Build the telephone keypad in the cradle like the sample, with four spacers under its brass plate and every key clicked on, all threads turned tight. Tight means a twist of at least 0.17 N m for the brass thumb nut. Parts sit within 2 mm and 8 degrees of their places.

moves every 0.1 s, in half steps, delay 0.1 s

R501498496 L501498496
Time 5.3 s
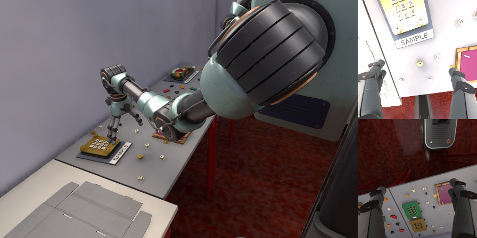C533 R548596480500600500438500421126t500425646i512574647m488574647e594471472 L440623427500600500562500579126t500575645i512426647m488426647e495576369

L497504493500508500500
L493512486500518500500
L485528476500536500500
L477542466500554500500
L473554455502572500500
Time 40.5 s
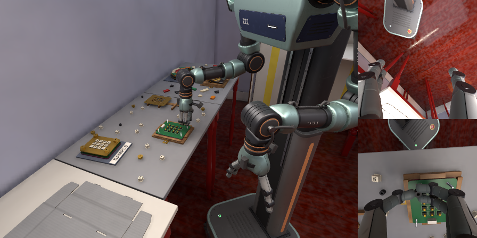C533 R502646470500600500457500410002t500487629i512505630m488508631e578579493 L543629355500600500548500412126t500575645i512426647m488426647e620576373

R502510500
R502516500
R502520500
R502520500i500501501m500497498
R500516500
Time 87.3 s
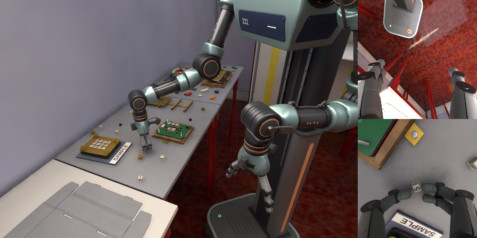C533 R453655442500600500534500406016t500482630i512515631m488515630e525574468 L543629354500600500548500412126t500575645i512426647m488426647e620576373

R502498500500498500500t500504500i500495500m500495500
R502498500t500504500i500495500m500495500
Rt500504500i500495500m500495500
Rt500499499i500500499m500495500
Rt500501499i500498499m500500499
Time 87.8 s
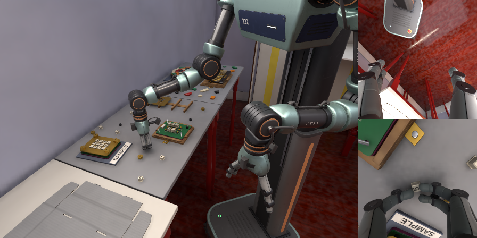C533 R453655442500600500535500406008t500485630i512511632m488509631e525574468 L543629354500600500548500412126t500575645i512426647m488426647e620576373

Rt500503498i500496498m500500499
Rm500500499
Rt500504498
Ri500496498
R502498500
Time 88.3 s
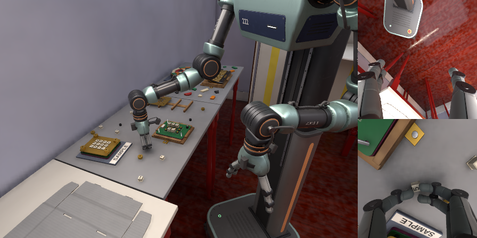C533 R453655442500600500535500406007t500485630i512511632m488507630e525574468 L543629354500600500548500412126t500575645i512426647m488426647e620576373

R502488500
R503474503
R507458506500498500500
R515448514500492500500
R536450533500480500500
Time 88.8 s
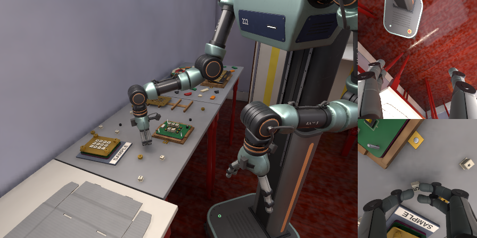C533 R454648442500600500536500407007t500485630i512511632m488507630e527575468 L543629354500600500548500412126t500575645i512426647m488426647e620576373

R558458554500466500500
R576476570500458500500
R584490580500452500500
R581498576500454500500
R569502565500460500500
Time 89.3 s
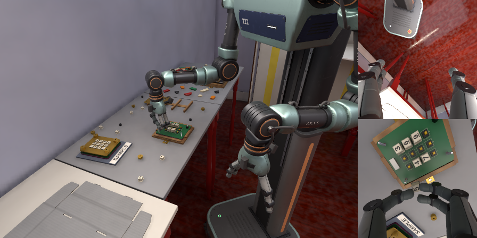C533 R474641461499600500570500428007t500485630i512511632m488507630e551582483 L543629355500600500548500412126t500575645i512426647m488426647e620576373

R551508546500472498500
R532514530500482498500
R513518513
R505520503
R502516500502500500500
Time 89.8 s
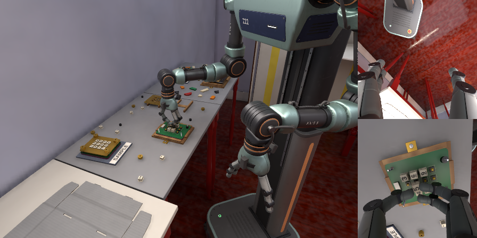C533 R482645468500600500580500440007t500485630i512511632m488507630e558582491 L543629355500600500548500412126t500575645i512426647m488426647e620576373

R502510500
hold
hold
hold
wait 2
R500502500500504500500
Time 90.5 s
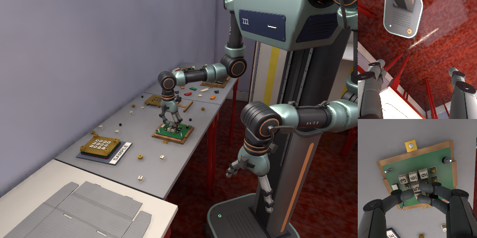C533 R482647469500600500580500440007t500485630i512511632m488507630e558582491 L543629355500600500548500412126t500575645i512426647m488426647e620576373

R498506500500510500500
R498506500
R500506500
hold
hold
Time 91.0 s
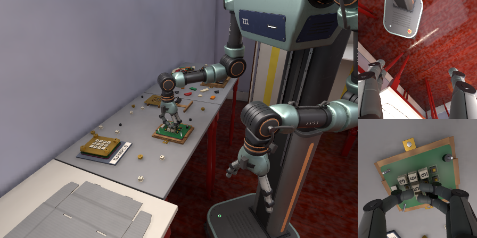C533 R481648468500600500577500437007t500485630i512511632m488507629e557582490 L543629355500600500548500412126t500575645i512426647m488426647e620576373

hold
hold
Rt500503499i500495497
hold
hold
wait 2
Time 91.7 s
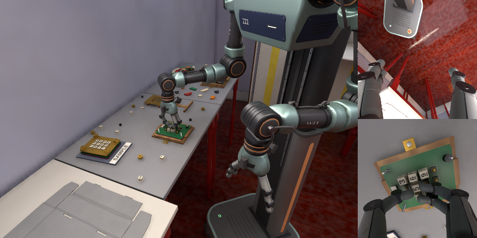C533 R481648468500600500577500437007t500485630i512511632m488507629e557582490 L543629355500600500548500412126t500575645i512426647m488426647e620576373

hold
Rt500501499i500497499
Rt500500499i500499500
Rt500498500i500502500m500502500
Rt500497500i500503500m500503500
Rt500495500i500505500m500505500
